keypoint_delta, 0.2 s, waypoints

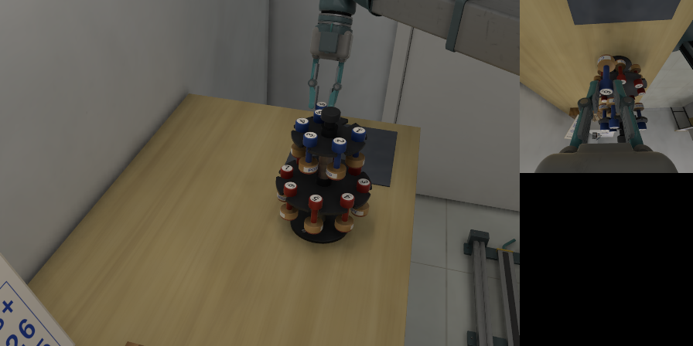R 126 488 914, -12 91 -41, 96 0 -28, 21. Base. Camera 664, 1 58 81, 100 -1 0

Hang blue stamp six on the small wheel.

R536470447511500497494500502
